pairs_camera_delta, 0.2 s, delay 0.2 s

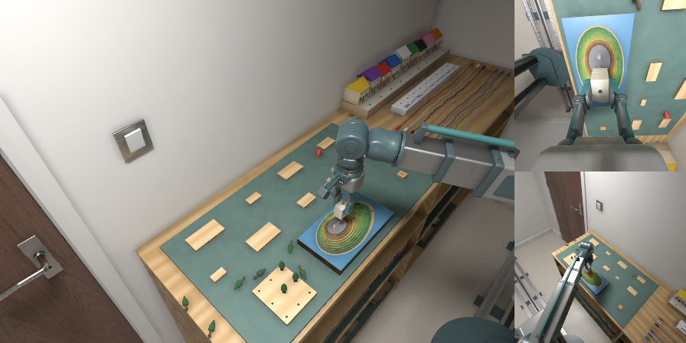R 235 92 921, 8 73 68, -68 -46 57, 25. Base. Camera 1696, -7 -73 -68

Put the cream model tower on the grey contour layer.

position x=-14 y=+21 z=+1 rotation rx=-0.3 ry=-0.5 rz=+0.0 grip=-11 | base forward=+0 left=+0 turn_left=+0.0
